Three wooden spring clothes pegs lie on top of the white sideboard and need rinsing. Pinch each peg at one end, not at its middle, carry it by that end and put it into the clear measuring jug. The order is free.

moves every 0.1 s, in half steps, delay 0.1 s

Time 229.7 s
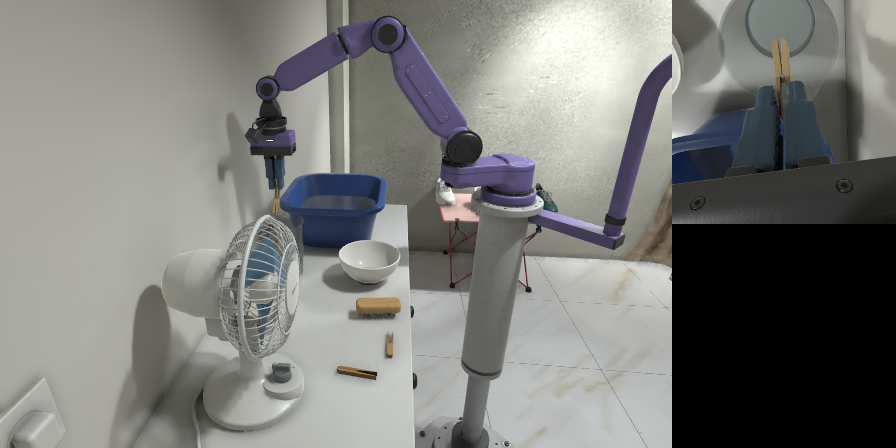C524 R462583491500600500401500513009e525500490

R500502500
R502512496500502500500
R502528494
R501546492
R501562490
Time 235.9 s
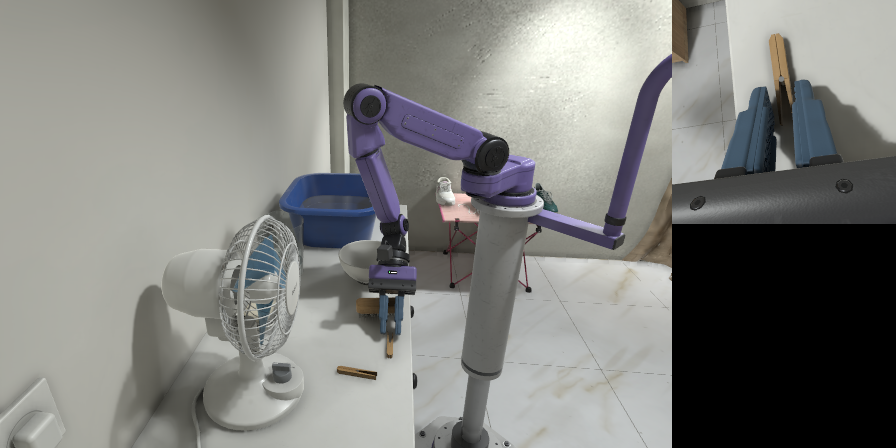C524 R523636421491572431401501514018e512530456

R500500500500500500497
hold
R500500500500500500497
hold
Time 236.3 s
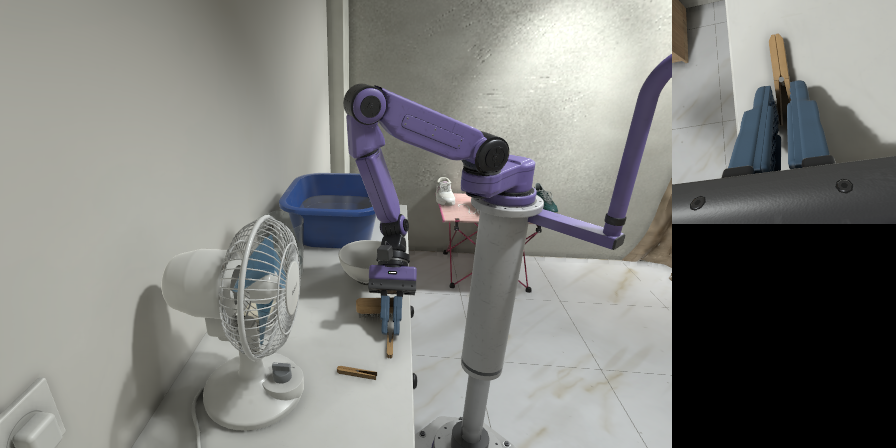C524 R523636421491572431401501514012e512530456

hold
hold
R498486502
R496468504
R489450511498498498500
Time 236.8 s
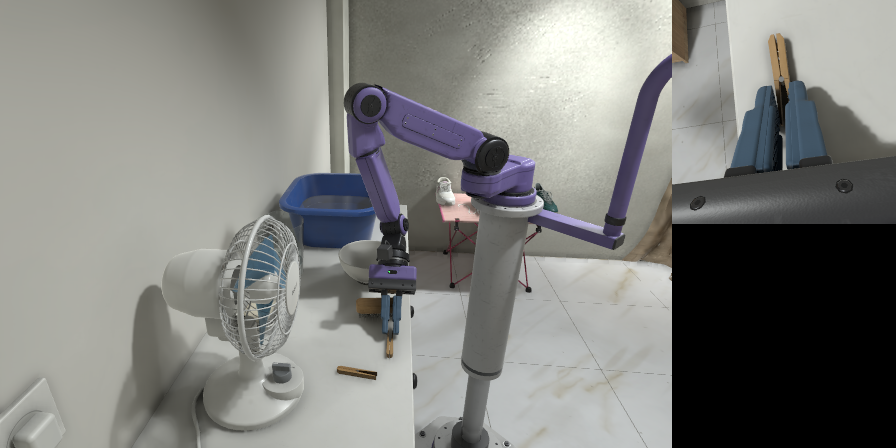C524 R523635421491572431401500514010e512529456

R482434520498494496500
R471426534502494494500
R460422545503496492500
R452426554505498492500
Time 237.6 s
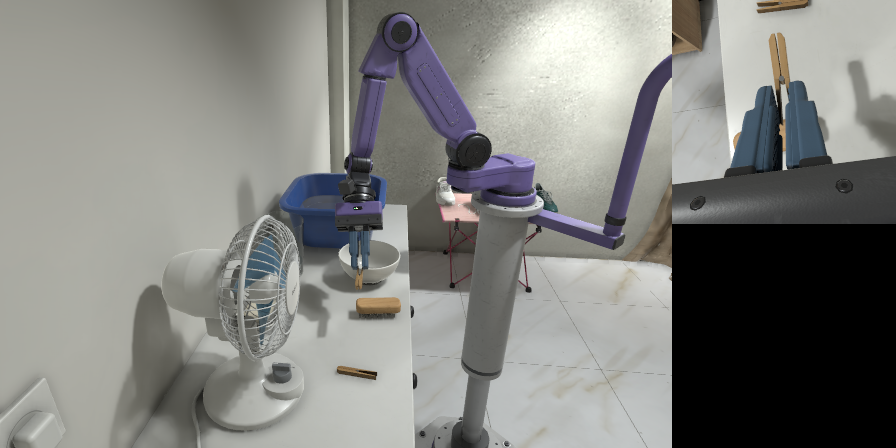C524 R507605438499576435401508512010e529498478

R438452571524508494500
R438456573528510496500
R438462575532512495500
R440468573534514495500
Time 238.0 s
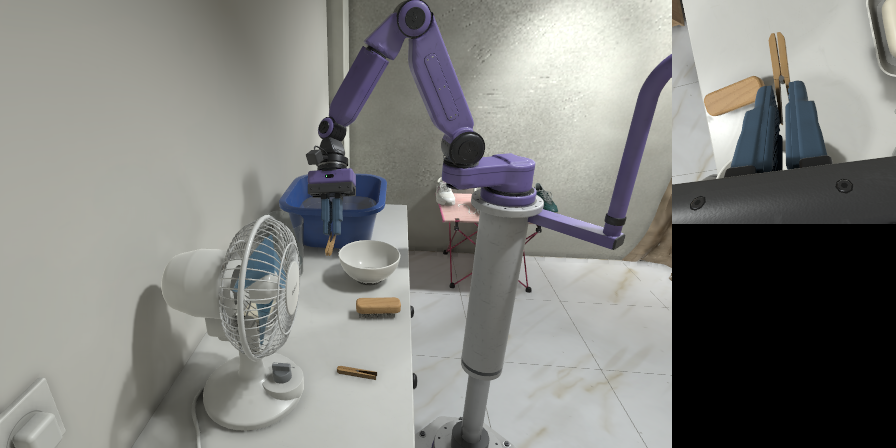C524 R493594454498586448402510520010e537493486

R443474569534514495500
R447478566534512495500
R447480568536512495500
R445484571536510495500
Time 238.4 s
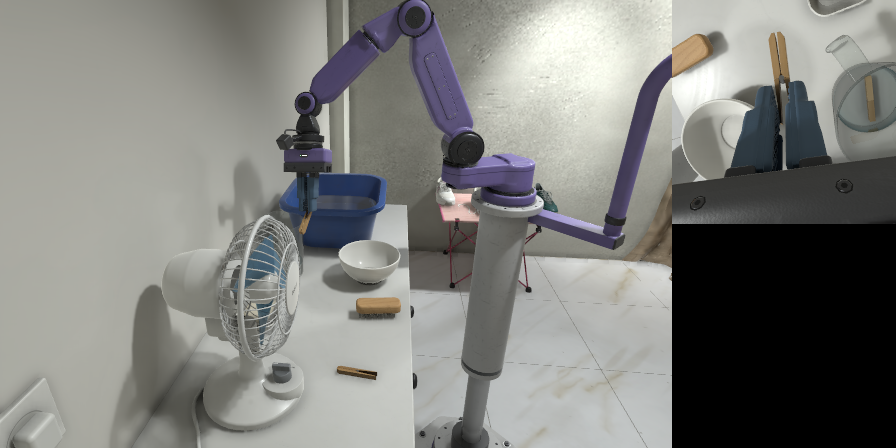C524 R480588469497596472405506531010e536493487

R445488569534508495500
R451492562526506496500
R456498554518504497500
R469502539510502499500
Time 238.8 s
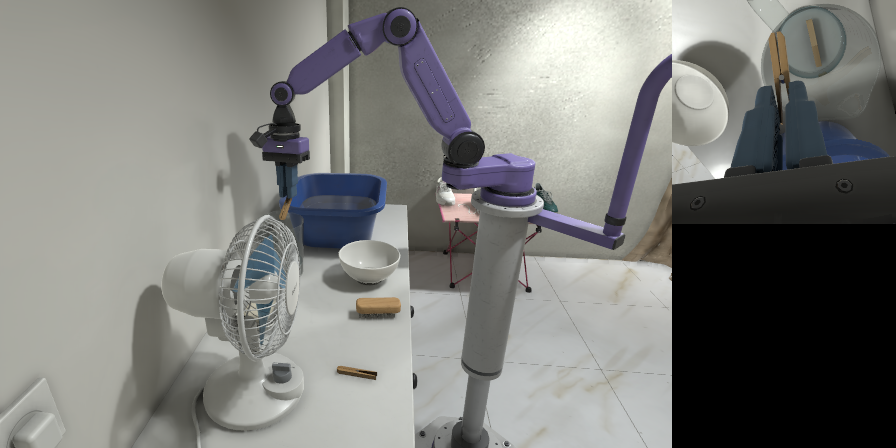C524 R468585484500600496407501538010e529498487

R480502524
R489502511
R496502504
hold
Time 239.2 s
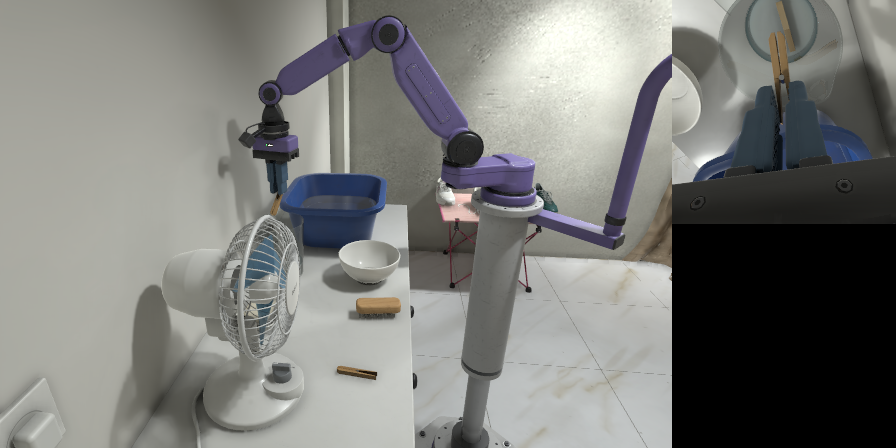C524 R463585490500600500408500539010e525501489

hold
R502512498
R504528498
R506546498
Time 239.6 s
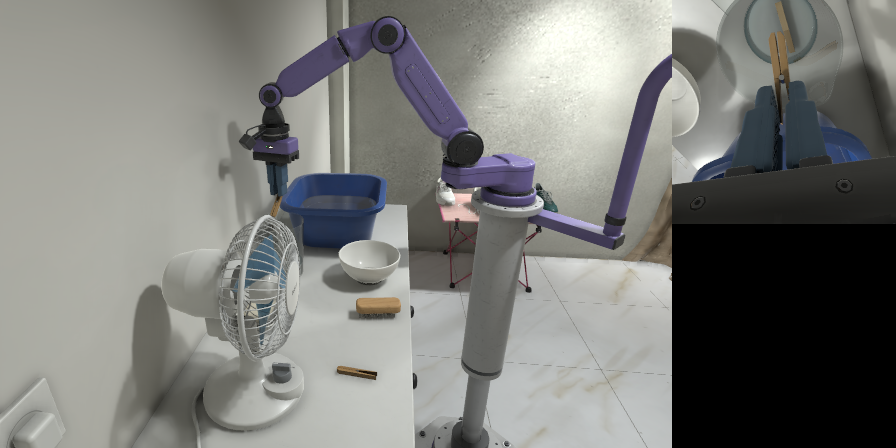C524 R463587490500600500408500539010e525501489

R504560498
R504574500
R502582500
R500582500500502500500
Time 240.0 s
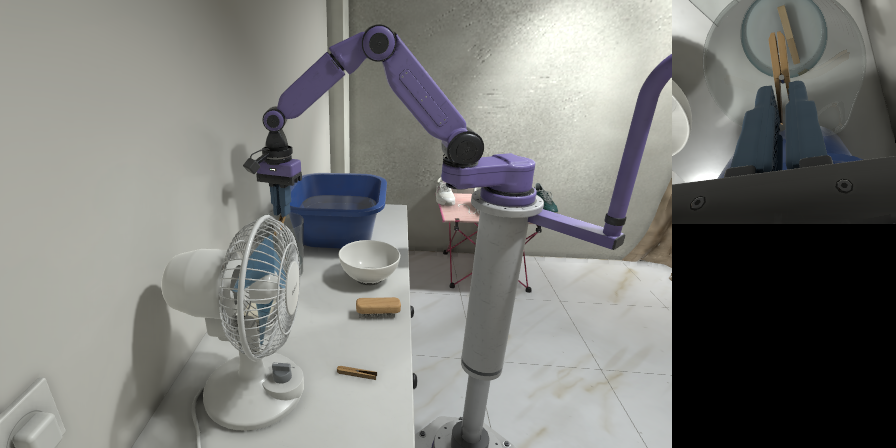C524 R464601490500600500408500539010e520504489

R500576500
R500564502
R500550500
R500536500
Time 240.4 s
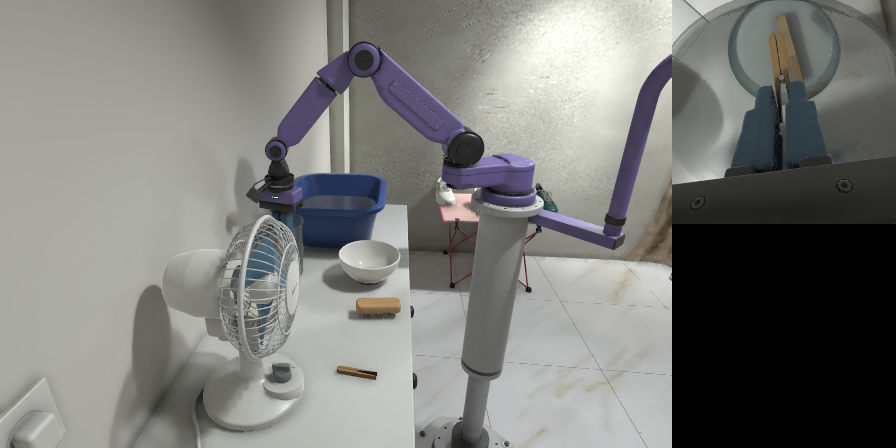C524 R464617490500600500408500539010e513512489

R500526500500500500520
hold
R500502500
hold
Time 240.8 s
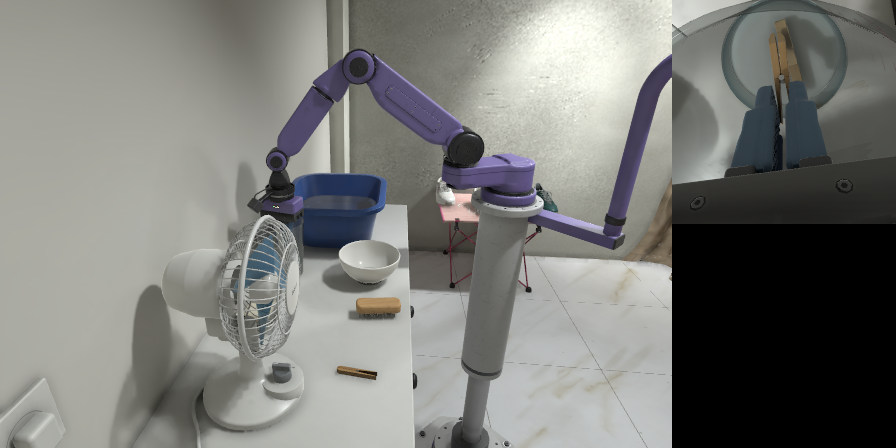C524 R464622490500600500408500539011e510515489

hold
hold
hold
hold
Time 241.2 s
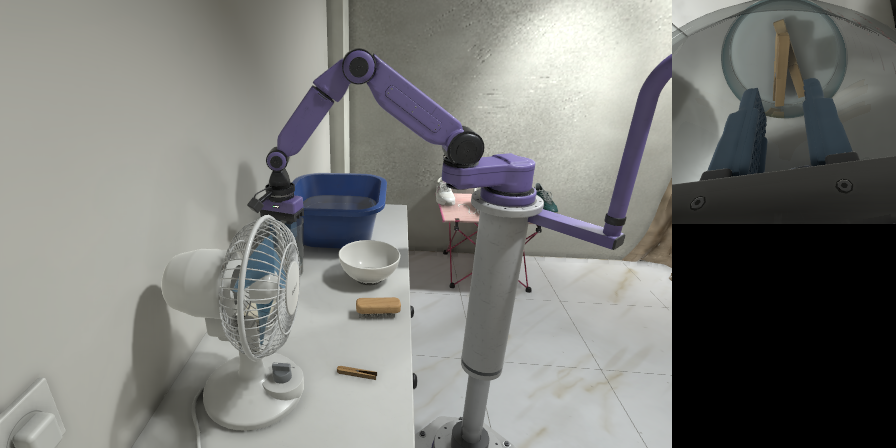C524 R464622490500600500408500539030e510515489

hold
hold
hold
hold
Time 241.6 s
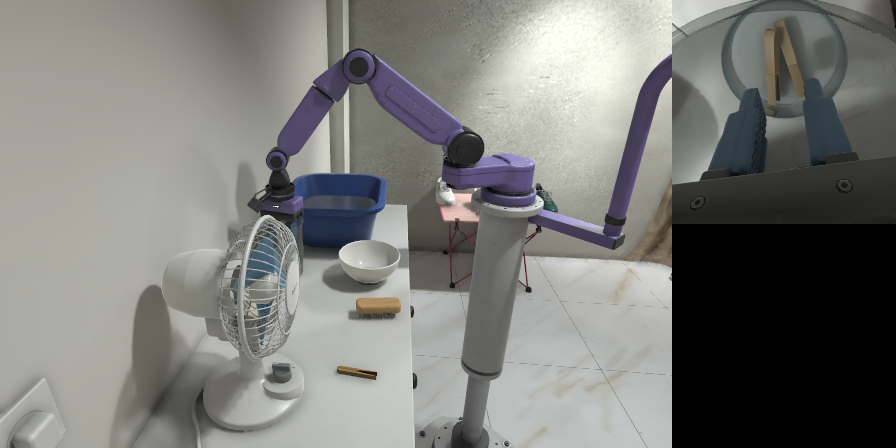C524 R464622490500600500408500539030e510515489

hold
hold
hold
hold
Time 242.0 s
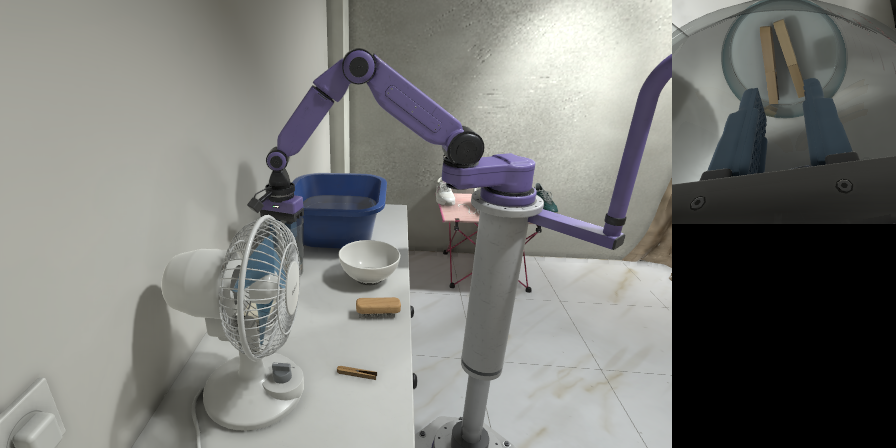C524 R464622490500600500408500539030e510515489

hold
hold
R500486500
R500466500
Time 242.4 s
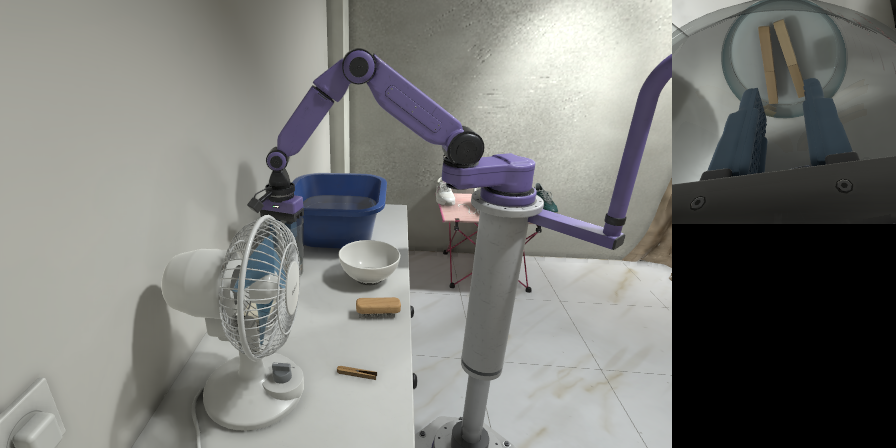C524 R464621490500600500408500539030e510515489

R500444500
R500426498
R503410488496504506500
R506406475493510511500
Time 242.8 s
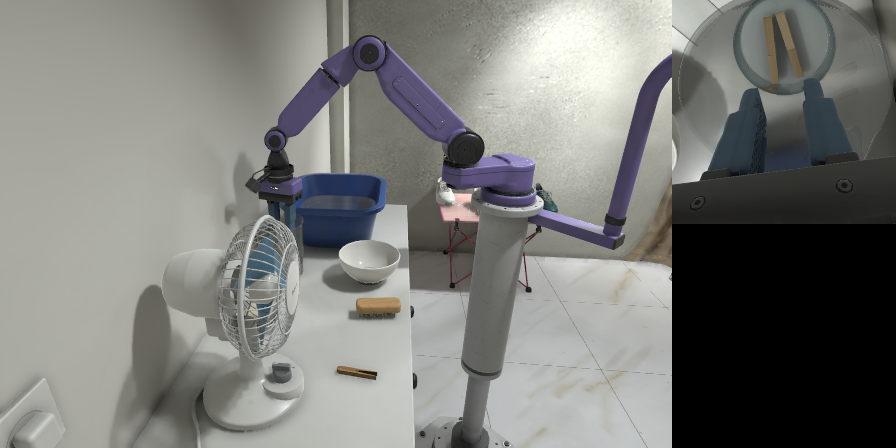C524 R464607489499600500408500540030e515509489

R515424457489518515500
R519448440485522519500e561454487
R521470436484524521500
R521484436484526523500
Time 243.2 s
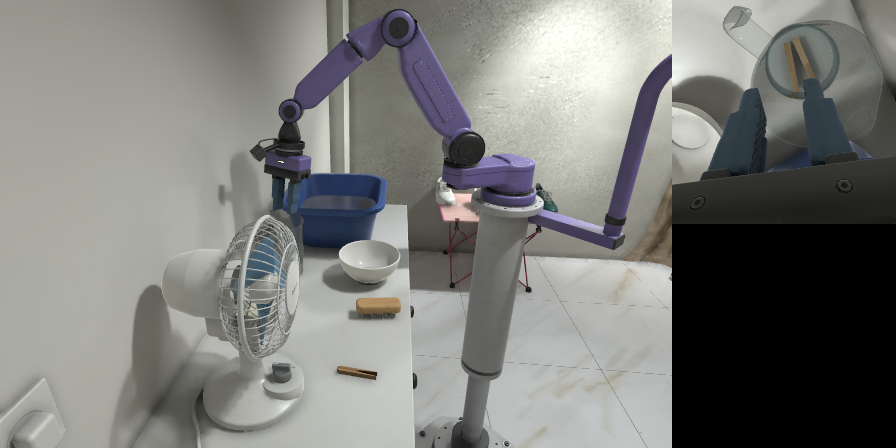C524 R468593479486599491415492552030e529498486

R523494432486526523500
R523502432486526523500
R525508432488526525500
R525510434490526527500
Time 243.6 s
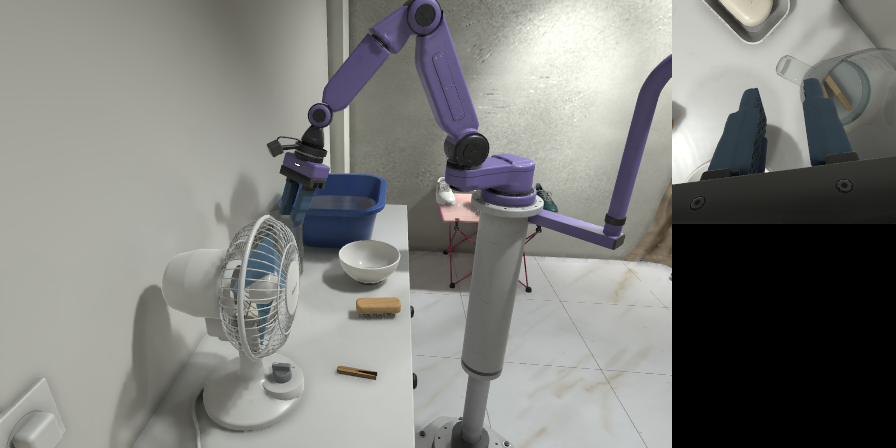C524 R473592464466593486430485570030e540492480

R527514432490526525500
R528518429490526525500
R530522427490526525500
R530524427490528525500
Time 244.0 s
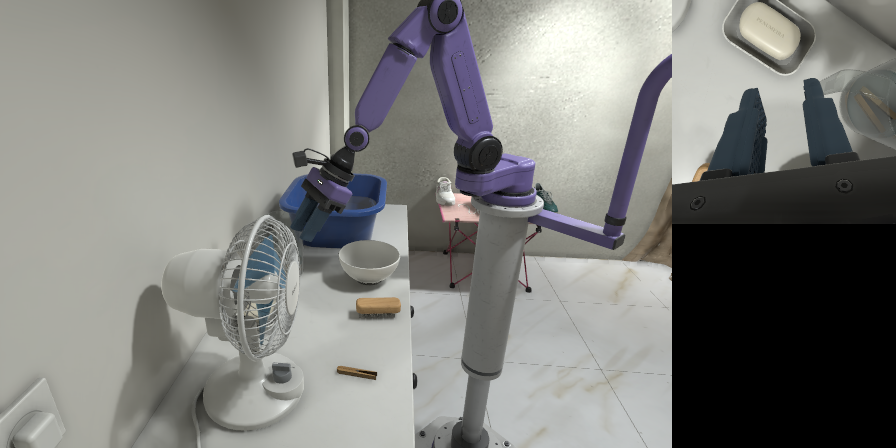C524 R479595449446583488449479583030e546492469

R532528427492530523500
R536532427492530521500
R540536425489530519500
R540540425487532517500
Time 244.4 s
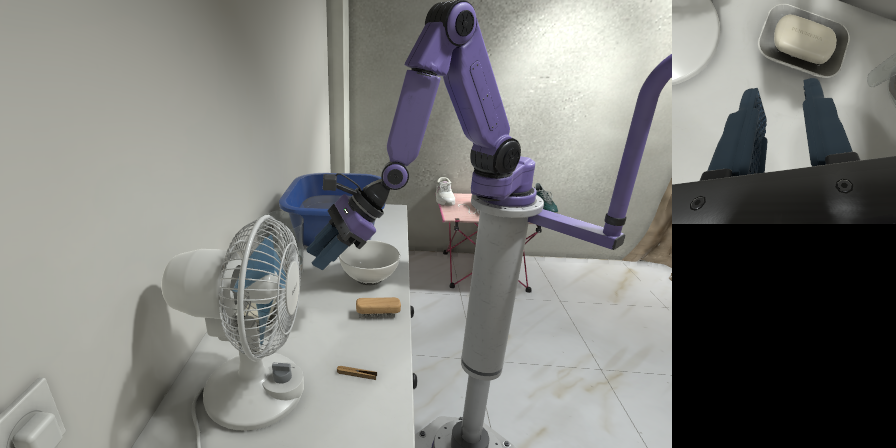C524 R487602433431572496473479594030e547497450

R540542427487532515500
R542542426487532515500
R544544428487532515500
R545548430487532515500
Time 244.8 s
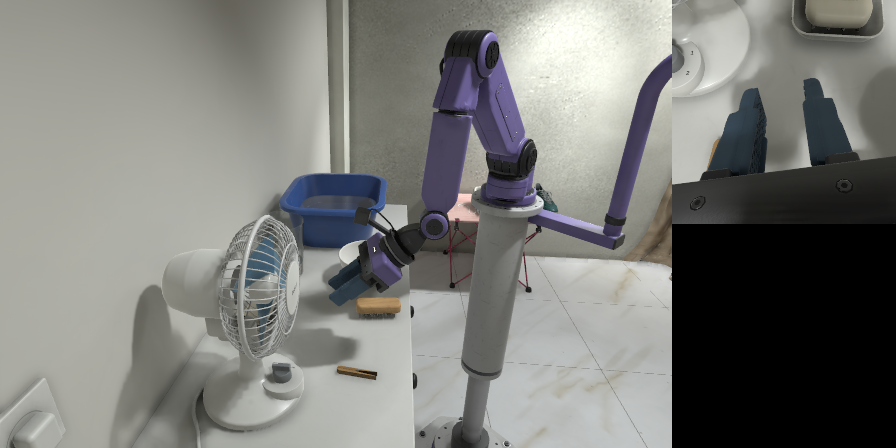C524 R497611417423563508499487599030e551508427

R547550434487530513500
R547550438489526511500
R542546444491518509500
R535540455492510505500
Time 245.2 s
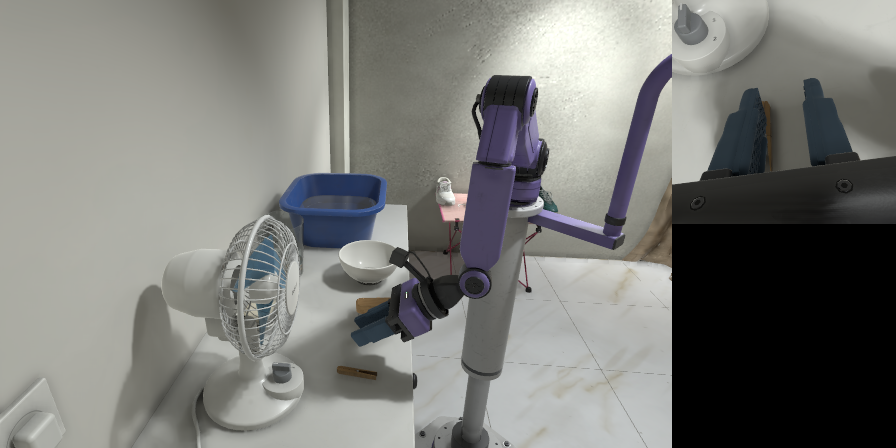C524 R507622402420557519521497598030e560523408

R526528468
R518520478498502500500
R509510489
hold
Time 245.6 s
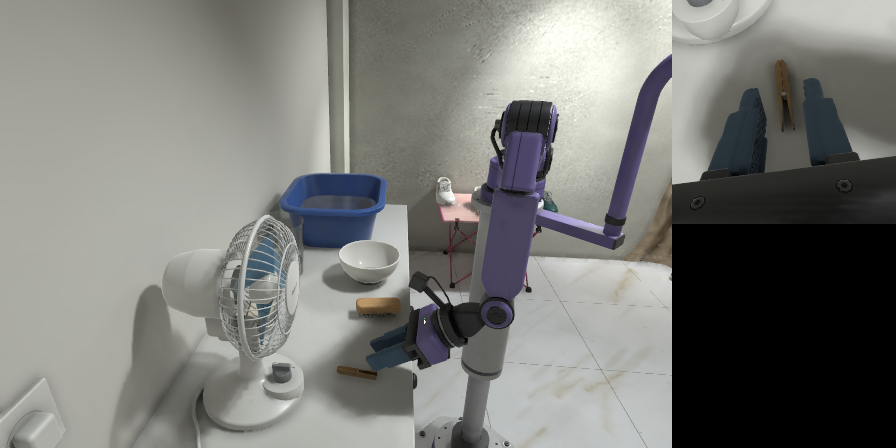C524 R512628396420556521525500597030e566531402

hold
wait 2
R498500500
hold
hold
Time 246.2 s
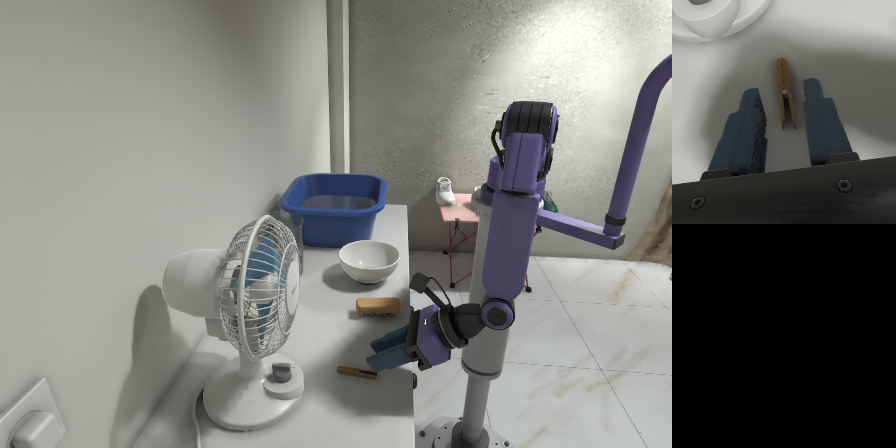C524 R512628396420556520525500597030e566531401

hold
R498510500500500498497
R496520500500500498496
R494526500
R496526498
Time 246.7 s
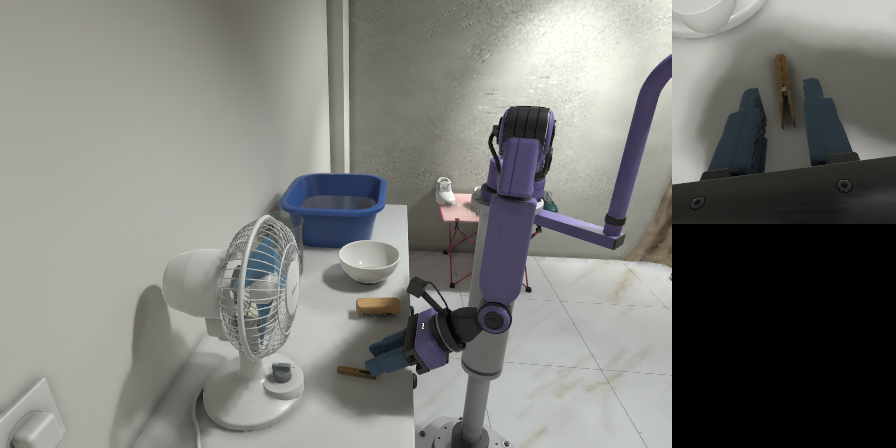C524 R511631396420557520525500597030e565533401

R496522498
R498516500500502500497
R498510500
R500504500500500500497
